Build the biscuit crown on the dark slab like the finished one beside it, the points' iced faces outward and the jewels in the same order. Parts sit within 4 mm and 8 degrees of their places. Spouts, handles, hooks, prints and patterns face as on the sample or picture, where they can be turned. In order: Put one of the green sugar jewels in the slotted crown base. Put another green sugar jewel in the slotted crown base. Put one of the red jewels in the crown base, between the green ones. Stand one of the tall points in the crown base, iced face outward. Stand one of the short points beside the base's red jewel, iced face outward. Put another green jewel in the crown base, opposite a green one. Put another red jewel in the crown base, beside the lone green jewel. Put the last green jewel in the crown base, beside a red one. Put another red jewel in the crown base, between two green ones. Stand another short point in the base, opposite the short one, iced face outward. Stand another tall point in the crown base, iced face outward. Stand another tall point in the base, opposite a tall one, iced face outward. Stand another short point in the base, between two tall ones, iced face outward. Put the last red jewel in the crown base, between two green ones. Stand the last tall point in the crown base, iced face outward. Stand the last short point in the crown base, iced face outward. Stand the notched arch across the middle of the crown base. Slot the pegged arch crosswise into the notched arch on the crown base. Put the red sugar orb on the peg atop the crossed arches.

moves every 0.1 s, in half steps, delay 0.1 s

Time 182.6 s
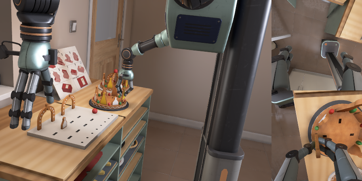C516 R493619629496600501404496529003t500490645i512510646m488510646e556520598 L452556391500600500509500600126t500575645i512426647m488426647e490435359

hold
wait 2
R501498497
R500496496
hold
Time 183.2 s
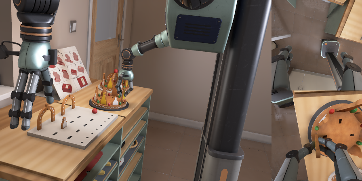C516 R493619629496600501404496529003t500490645i512510646m488510646e556520597 L452556391500600500509500600126t500575645i512426647m488426647e490435359

hold
hold
R504500498
R503502496503500501500
R503502496505500502500
